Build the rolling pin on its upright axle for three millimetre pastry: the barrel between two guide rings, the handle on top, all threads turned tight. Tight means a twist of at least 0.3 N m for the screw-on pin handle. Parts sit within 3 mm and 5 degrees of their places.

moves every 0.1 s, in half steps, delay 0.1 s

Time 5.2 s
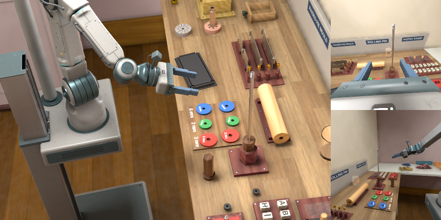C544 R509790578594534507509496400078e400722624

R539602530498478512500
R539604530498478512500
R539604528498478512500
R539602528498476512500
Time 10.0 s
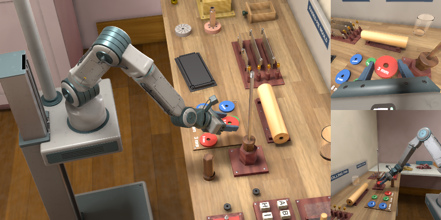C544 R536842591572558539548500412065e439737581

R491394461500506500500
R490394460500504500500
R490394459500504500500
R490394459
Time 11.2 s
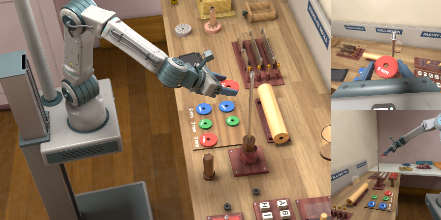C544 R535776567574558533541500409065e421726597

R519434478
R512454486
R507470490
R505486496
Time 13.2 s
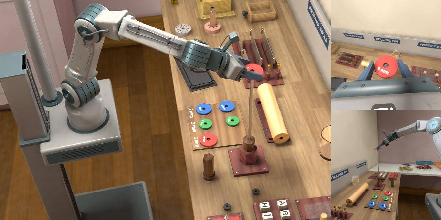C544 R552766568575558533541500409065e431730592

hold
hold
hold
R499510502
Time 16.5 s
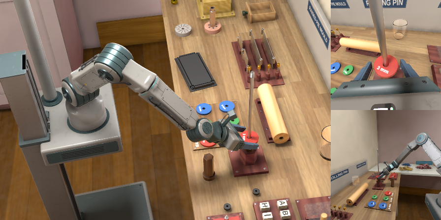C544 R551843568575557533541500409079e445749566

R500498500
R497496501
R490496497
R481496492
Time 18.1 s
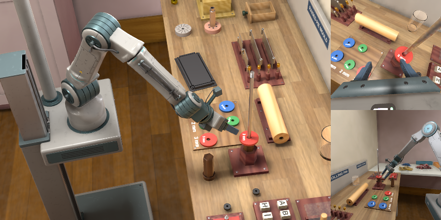C544 R533836579554580526563482424079e438733590

R521508541471478516500
R529514538472478519500
R534518539472480519500
R536518538471480516500
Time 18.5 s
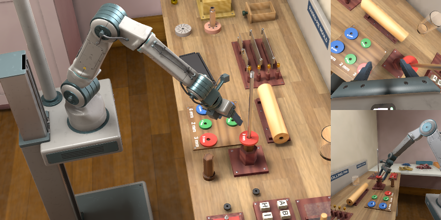C544 R537838587540590516576477439079e446735600

R536518535471478516500
R539516532471478516500
R541516529471480516500
R545516526471480516500
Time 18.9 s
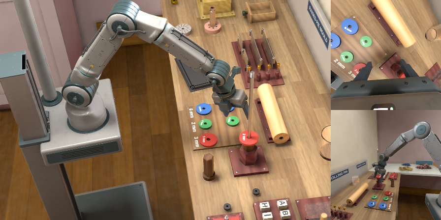C544 R545841595528596502587476457079e457740610

R549518519473480517500
R553518515473478517500
R555516511471478516500
R557516512472478514500
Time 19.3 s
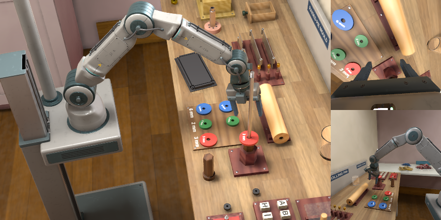C544 R556845599517598486595480476079e469751618

R556516510472480514500
R559516509471480516500
R559514509471480516500
R557514508474480515500
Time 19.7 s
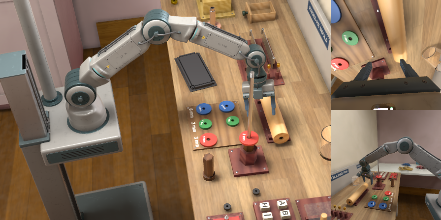C544 R568848601509594468599488494079e481766626

R551512507477482513500
R543510505478484511500
R533508506485488508500
R522504505488492505500
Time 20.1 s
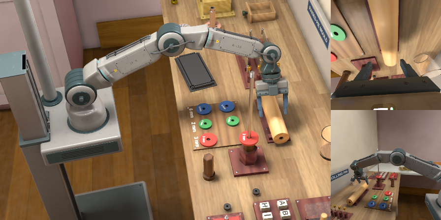C544 R578851602505588453600498507079e489783629

R512502499494496503500
hold
hold
hold
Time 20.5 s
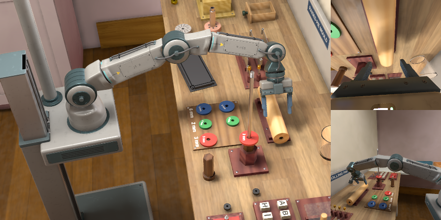C544 R580851602505587450599500510079e490787629

R500506500500500500497
R502516501
R503532499
R501542498
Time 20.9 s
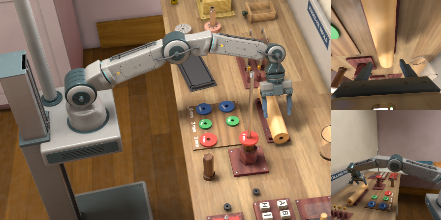C544 R580854603505587450599500510076e491789629

R499550497
R500552500
R500544500
R500534500
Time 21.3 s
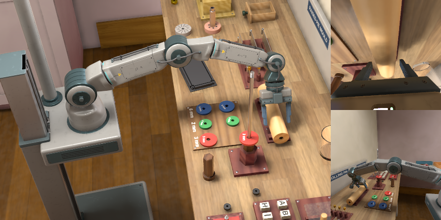C544 R580865602504587450600501510076e492793630

R500520500
R500510500
hold
hold
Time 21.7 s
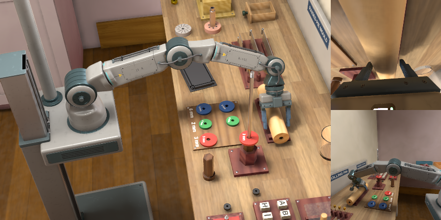C544 R580867602505587450600500510076e493794630

R500500500
hold
R500500500500500500472
hold
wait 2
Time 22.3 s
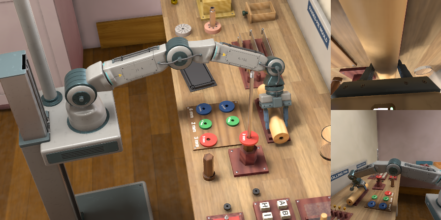C544 R580868602504587450600500510059e493794630

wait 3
R500496500
R500492500
R500482500
R500468500501500498500
R499452502
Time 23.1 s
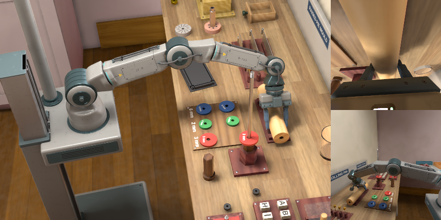C544 R580866602505586449599501510059e492793630

R496436503505502498500
R492426502509506496500
R488418501514510491500e481436481
R484414500518514487500e473424479
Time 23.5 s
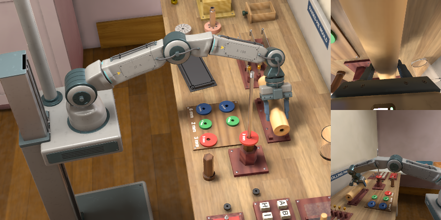C544 R580853602506588452600497507059e489783628

R481410501520518484500e466418479
R478408502523520483500e459418478
R477408501524522481500e456420476
R477406501525522479500
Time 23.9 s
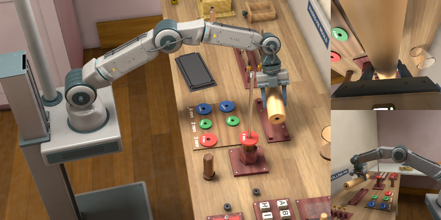C544 R576835602511593464599486493059e481766624

R477408501527522480500
R480408496527522480500
R483412489527522480500
R492416482525522479500
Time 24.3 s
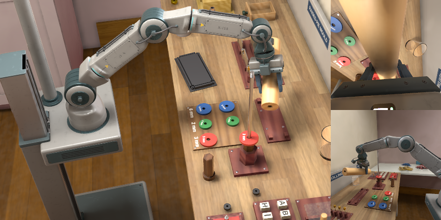C544 R572817602520595478593475474059e471753619

R494420477525522479500
R498422470525522479500
R500422466525522479500
R502422462525522479500
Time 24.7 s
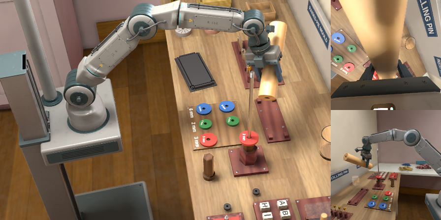C544 R571801596531595490583468455059e465746613

R502424462525522479500
R502424462525522479500
R502422462525524479500
R502422462525522479500
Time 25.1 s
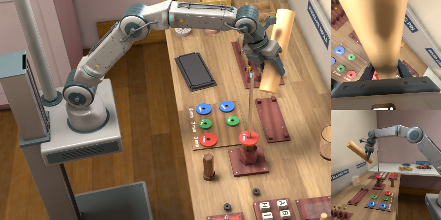C544 R571785589544590500569466436059e460743607

R502422462525522479500
R500422462525522479500
R500420462523522478500
R502422462523522478500
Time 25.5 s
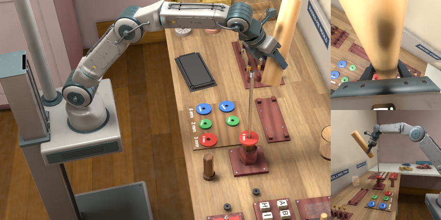C544 R572769581557582507553470420059e457741602

R502422462525522479500
R501424460525522479500
R496428457523522478500
R482438457523524478500
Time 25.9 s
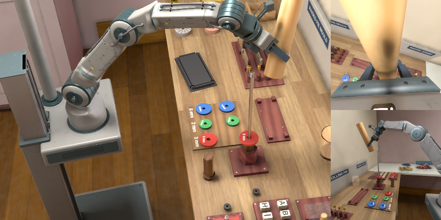C544 R573754572569572510535479409059e454741598

R466450457523524478500
R449466455523522478500
R440482456522520480500
R437496461517518484500
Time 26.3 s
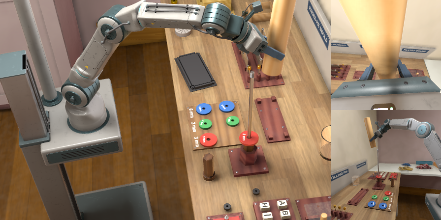C544 R565745563581558509517491402059e440733598

R444502470514514487500
R457504479509510491500
R472502485507506495500
R486500492
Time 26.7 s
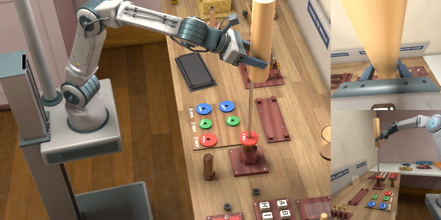C544 R555746557586550506507500400059e430728600

hold
hold
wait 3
R497496501
hold
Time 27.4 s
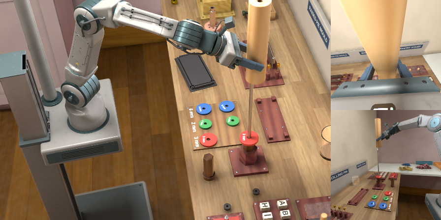C544 R554746556586550506507500400059e430728600

hold
R498496512
R497498523
R494500540
R493504551
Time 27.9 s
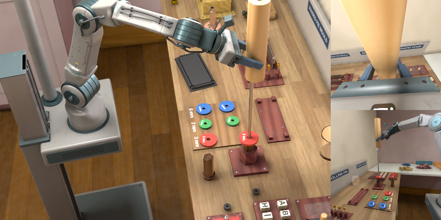C544 R553747561586550506507501400059e428727602

R495506547
R495506534
R498508517
R497508505
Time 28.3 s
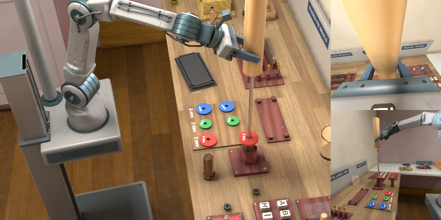C544 R553749568586550506507500400059e424726605

R497510501
R497508501
R499506502
R499504502
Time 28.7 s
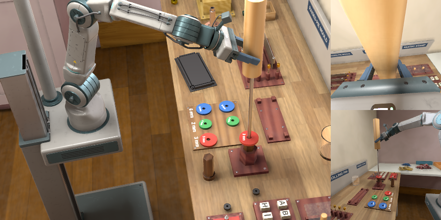C544 R553751568586550506507500400059e424726606

hold
hold
hold
R498506499
R498520499
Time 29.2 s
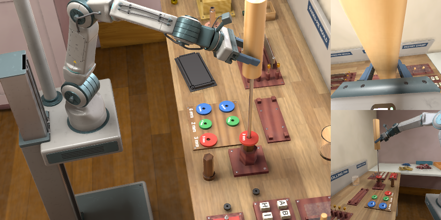C544 R553752568586550506507500400059e424726606

R498544499
R497562501
R497580501
R497590501
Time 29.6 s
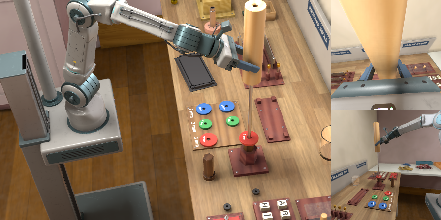C544 R553762568586550506507500400059e424726605

R499596502
R498596499
R498596499
R497596501e520510472
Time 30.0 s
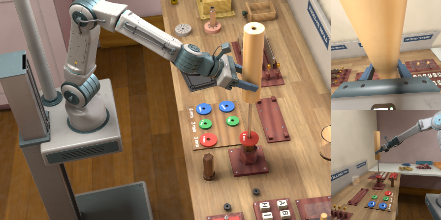C544 R553783568586550506507500400059e428727602

R499594502
R497596501
R497596501
R499594502
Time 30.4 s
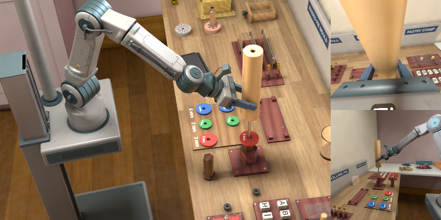C544 R553803568586550506507500400059e434730596

R497586501
R497576501
R499556502
R499538502
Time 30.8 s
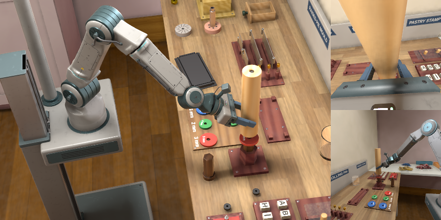C544 R552821568586550506507500400059e441735592

R497520501
R497508501
hold
hold
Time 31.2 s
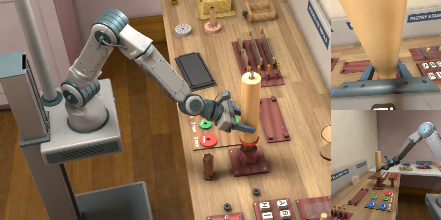C544 R553825568586550506507500400059e443736591

R500504500500500500520
hold
hold
hold
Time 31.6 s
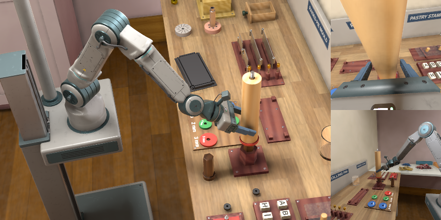C544 R553825568586550506507500400079e443736591

hold
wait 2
R497498501
R493498501
R485496499
